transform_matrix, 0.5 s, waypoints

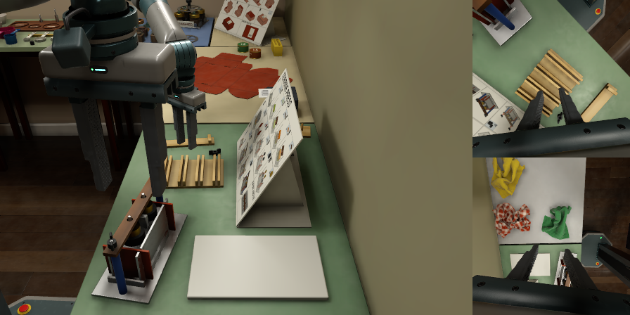R 626 -397 449, 0 0 -100, -99 13 0, 60. L 574 255 113, -1 0 -100, -79 61 0, 36. Base. Camera 780 -819 758, -5 84 -54, 100 5 -1
right matrix: -0.130 -0.992 0.002 0.626 -0.992 0.130 0.003 -0.397 -0.003 -0.002 -1.000 0.449; gripper: 0.060
left matrix: -0.607 -0.795 -0.007 0.574 -0.795 0.607 -0.003 0.255 0.007 0.004 -1.000 0.113; gripper: 0.036
base: 0.000 0.000 0.000

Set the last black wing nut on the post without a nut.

right matrix: -0.130 -0.992 0.003 0.627 -0.992 0.130 0.003 -0.396 -0.004 -0.002 -1.000 0.449
left matrix: -0.772 -0.636 0.000 0.641 -0.636 0.772 -0.002 0.361 0.001 -0.001 -1.000 0.050
